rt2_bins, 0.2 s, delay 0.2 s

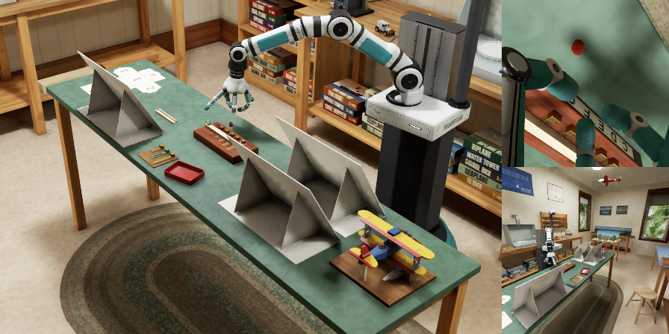R 553 -487 84, 10 -1 -99, 20 98 1, 29, tips 0 -23 132, 113 -36 129, 13 18 132, -13 18 132, -113 -37 129. Base. Camera 2315 1342 1395, -60 -59 -53, -70 71 0

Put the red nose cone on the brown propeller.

0 127 125 119 128 130 127 208 128 128 128 128 128 128 128 128 128 128 128 128 128 128 128 128 128 128
